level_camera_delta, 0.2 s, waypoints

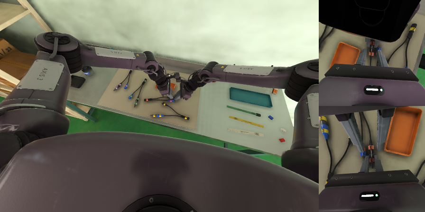R 112 613 378, -46 89 3, 7 0 100, 15. L 77 583 380, 45 89 -3, -7 0 -100, 32. Base. Camera 630, 0 89 45, 100 0 0

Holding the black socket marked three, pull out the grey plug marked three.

R500500500500500500485 L500500500 B500500500
